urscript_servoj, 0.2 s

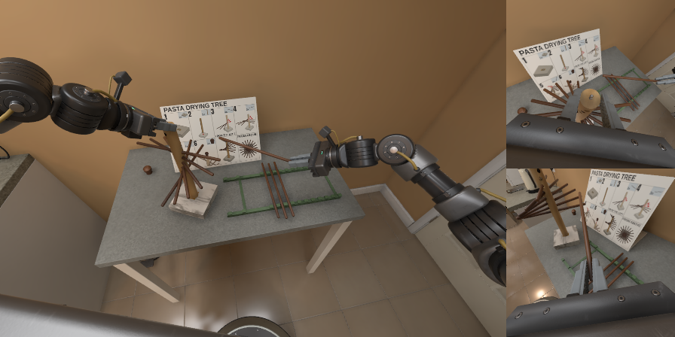R joints 57 30 -55 86 -53 1 -132, 621 -57 245, 25 81 -53, 97 -24 8, 9. L joints 79 67 -65 123 -60 -18 -67, 574 322 391, 69 -33 -64, -43 -90 0, 35. Torso joints 911. Base. Head 8 48. Camera 129 11 745, 66 9 -74, 14 -99 0
servoj([0.9888, 0.5241, -0.9658, 1.5005, -0.9175, 0.0116, -2.3005]) # right
rq_move(235) # right
servoj([1.3825, 1.1743, -1.1308, 2.1468, -1.0460, -0.3220, -1.1685]) # left
rq_move(174) # left
set_torso([0.911])
set_base([0.000, 0.000, 0.0000])
set_head([0.1382, 0.8397])

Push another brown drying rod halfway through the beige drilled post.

servoj([1.1204, 0.4811, -1.0154, 1.3863, -1.0138, 0.1545, -2.4200]) # right
rq_move(255) # right
servoj([1.3832, 1.1763, -1.1298, 2.1497, -1.0458, -0.3214, -1.1674]) # left
rq_move(254) # left
